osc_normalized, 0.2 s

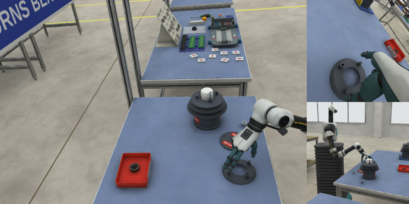R 482 -266 60, 0 0 -100, 95 32 0, 96, tips 15 0 124, 24 125 114, 4 134 117, -10 40 66, -21 39 59. Base. Camera 885 477 923, -8 -83 -56, -98 17 -12

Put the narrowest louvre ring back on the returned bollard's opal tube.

[-0.001, -0.001, -0.106, 0.000, 0.000, 0.000, -1.00, 0.000, 0.000, 0.000, 0.000, 0.000, 0.000, 0.000, 0.000, 0.000, 0.000, 0.000, 0.000, 0.000, 0.000, 0.000, 0.000, 0.000, 0.000]
